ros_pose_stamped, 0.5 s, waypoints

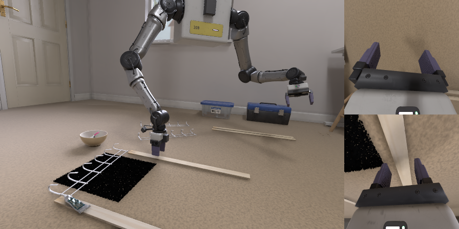R 270 -301 41, 1 -1 -100, -80 60 -1, 56. L 377 448 312, 49 -20 -85, -67 -70 -22, 94. Base. Camera 1124 -494 412, -94 28 -20, 28 96 5
right_pose: {position: {x: 0.2697, y: -0.3008, z: 0.0411}, orientation: {x: -0.447, y: 0.895, z: -0.006, w: 0.001}}
right_gripper: {position: 0.0564}
left_pose: {position: {x: 0.3773, y: 0.4479, z: 0.3121}, orientation: {x: -0.881, y: 0.385, z: -0.274, w: 0.008}}
left_gripper: {position: 0.0940}
base: {forward: 0.0000, left: 0.0000, turn_left: 0.000}

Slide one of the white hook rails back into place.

right_pose: {position: {x: 0.2510, y: -0.3431, z: 0.0787}, orientation: {x: -0.302, y: 0.953, z: -0.004, w: 0.000}}
left_pose: {position: {x: 0.3771, y: 0.4470, z: 0.3122}, orientation: {x: -0.882, y: 0.385, z: -0.274, w: 0.008}}
base: {forward: 0.0001, left: 0.0001, turn_left: 0.000}
